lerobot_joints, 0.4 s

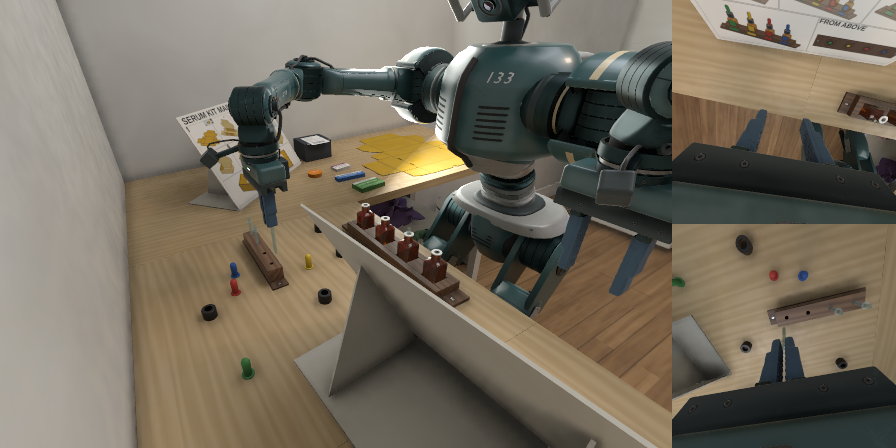R joints 97 17 -96 71 -82 89 -127, 546 -71 143, 0 0 -100, 0 -100 0, 5. L joints 93 91 -74 132 102 -104 42, 292 362 193, 1 0 -100, 0 -100 0, 47. Torso joints 362. Base. Camera 708 501 454, -41 -77 -49, -87 49 -4
{"right_j1.pos": 97.4, "right_j2.pos": 16.9, "right_j3.pos": -95.9, "right_j4.pos": 70.6, "right_j5.pos": -82.2, "right_j6.pos": 88.7, "right_j7.pos": -126.6, "right_grip.pos": 5, "left_j1.pos": 92.8, "left_j2.pos": 91.5, "left_j3.pos": -73.7, "left_j4.pos": 131.5, "left_j5.pos": 102.5, "left_j6.pos": -104.0, "left_j7.pos": 41.8, "left_grip.pos": 43, "t1.pos": 362.2, "forward.pos": 0.0, "left.pos": 0.0, "turn_left.pos": 0.0}

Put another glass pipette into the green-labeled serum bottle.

{"right_j1.pos": 101.7, "right_j2.pos": 14.9, "right_j3.pos": -94.0, "right_j4.pos": 83.7, "right_j5.pos": -78.8, "right_j6.pos": 90.3, "right_j7.pos": -111.4, "right_grip.pos": 0, "left_j1.pos": 92.7, "left_j2.pos": 91.6, "left_j3.pos": -73.8, "left_j4.pos": 131.6, "left_j5.pos": 102.4, "left_j6.pos": -103.8, "left_j7.pos": 41.8, "left_grip.pos": 43, "t1.pos": 363.2, "forward.pos": 0.0, "left.pos": 0.0, "turn_left.pos": 0.0}
